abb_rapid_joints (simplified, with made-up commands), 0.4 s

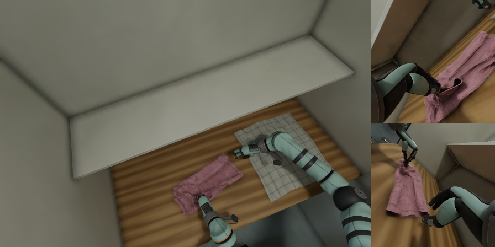R joints 41 51 -28 70 125 -68 -45, 573 -269 87, 15 28 -95, 46 83 31, 25, tips 13 21 104, 18 58 105, 3 58 105. L joints 30 3 -46 98 -4 -94 87, 499 -15 63, 41 3 -91, -91 -7 -41, 0, tips 12 -34 105, 18 -42 105, 3 -39 106. Torso joints 279. Base. Camera 333 36 1003, 50 -15 -85, -45 -88 -11
T_ROB_R: MoveAbsJ [41.1,50.7,-27.8,70.1,124.7,-67.6,-44.8], v10, fine, tool0;
T_ROB_R: g_MoveTo 24.9;
T_ROB_R: Set_thumb [12.8,20.5,104.1];
T_ROB_R: Set_index [17.7,57.9,105.3];
T_ROB_R: Set_middle [3.2,58.1,104.9];
T_ROB_L: MoveAbsJ [30.1,2.9,-45.6,97.8,-4.2,-94.0,87.1], v10, fine, tool0;
T_ROB_L: g_MoveTo 0.0;
T_ROB_L: Set_thumb [11.6,-34.5,105.2];
T_ROB_L: Set_index [18.1,-41.9,105.4];
T_ROB_L: Set_middle [3.0,-38.6,105.7];
Set_torso [279.5];
Set_base [0.0,0.0,0.0];

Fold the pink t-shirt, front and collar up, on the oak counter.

T_ROB_R: MoveAbsJ [41.0,50.7,-27.8,70.2,124.7,-67.5,-44.7], v10, fine, tool0;
T_ROB_R: g_MoveTo 24.7;
T_ROB_R: Set_thumb [12.8,20.6,104.1];
T_ROB_R: Set_index [17.8,57.7,105.2];
T_ROB_R: Set_middle [3.4,58.6,105.0];
T_ROB_L: MoveAbsJ [32.7,1.2,-40.4,96.5,4.1,-96.4,81.9], v60, fine, tool0;
T_ROB_L: Set_thumb [17.7,-72.1,82.9];
T_ROB_L: Set_index [14.8,-17.1,91.4];
T_ROB_L: Set_middle [5.1,-26.2,97.7];
